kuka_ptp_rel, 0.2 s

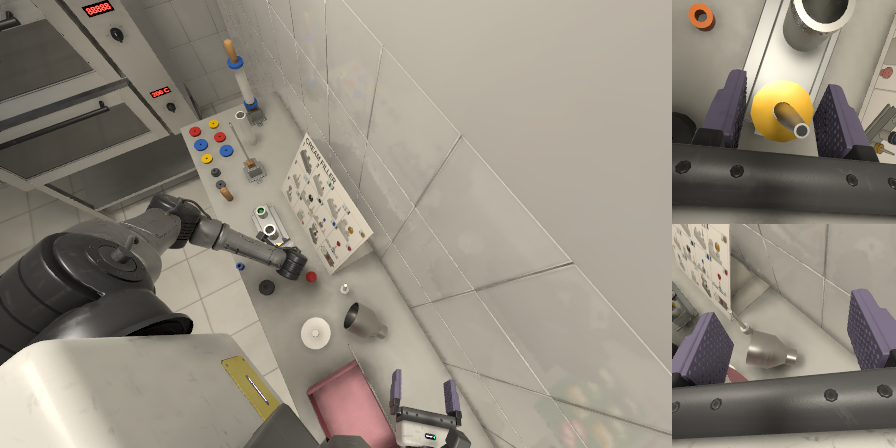R joints -46 -6 6 140 59 -49 115, 250 -155 394, 77 54 -35, 57 -82 0, 94. L joints 9 42 -72 89 4 -89 -28, 243 365 105, 6 64 -76, 100 -9 0, 56. Torso joints 676. Base. Head 45 69. Camera 200 39 1009, 26 26 -93, 71 -71 0

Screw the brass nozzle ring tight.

R: PTP_REL {A1 0.01, A2 0.01, A3 -0.06, A4 -0.23, A5 0.12, A6 0.16, A7 -0.21}
L: PTP_REL {A1 -0.25, A2 -2.81, A3 7.70, A4 -4.38, A5 10.75, A6 -4.57, A7 9.32}
L: GRIP(42.6)
SET_torso({t1 1.2})
